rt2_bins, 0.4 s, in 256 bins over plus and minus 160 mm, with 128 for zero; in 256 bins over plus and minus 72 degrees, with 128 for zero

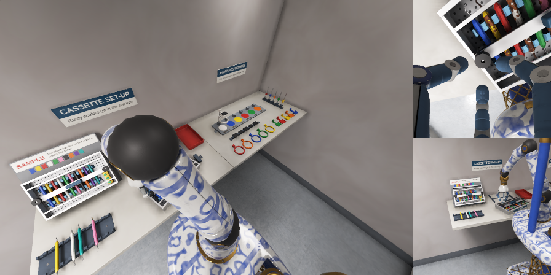R 404 130 110, 0 0 -100, -73 -68 0, 40, tips 0 -28 147, 24 14 147, -24 14 147. Base. Camera 3 99 733, 55 -45 -71, -64 -77 0

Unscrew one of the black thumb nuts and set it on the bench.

0 127 129 124 128 128 128 183 128 128 128 128 128 128 128 128 128 128 128 128
